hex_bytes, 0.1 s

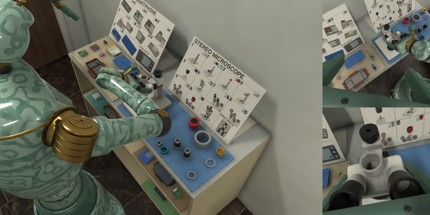R -83 968 867, 58 67 46, 62 0 -78, 94. L -304 643 966, 61 80 4, -13 14 -98, 110. Base. Camera 1139, 0 80 61, 100 0 0

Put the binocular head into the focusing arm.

8008008008008008003DC800800800800800800000800800800
